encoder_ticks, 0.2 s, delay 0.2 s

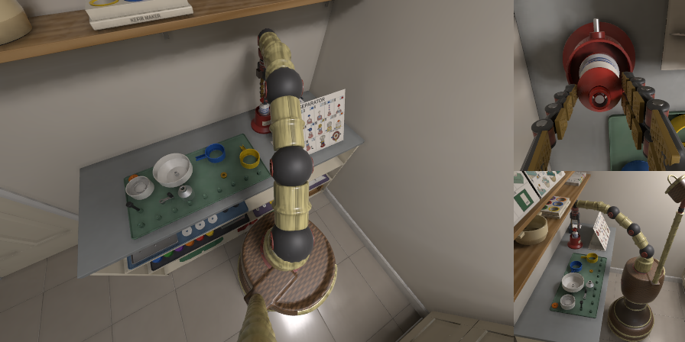R joints 37 45 11 45 0 79 -112, 660 -467 210, -1 0 -100, -97 25 1, 54. Torso joints 143. Base. Camera 31 140 821, 40 -35 -85, -66 -75 0
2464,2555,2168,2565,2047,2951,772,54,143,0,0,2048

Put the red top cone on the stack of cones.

2463,2554,2173,2571,2047,2940,772,50,143,0,0,2048
